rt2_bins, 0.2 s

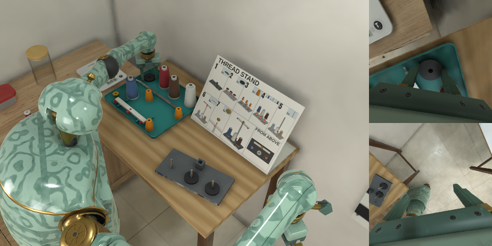R 530 -355 325, 0 0 -100, 0 -100 0, 110. L 432 702 19, 0 -1 -100, 99 -15 0, 53. Base. Camera 168 -726 1236, 20 65 -73, 96 -29 0

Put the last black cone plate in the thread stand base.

0 128 128 128 128 128 128 0 128 128 148 128 128 128 154 128 128 128
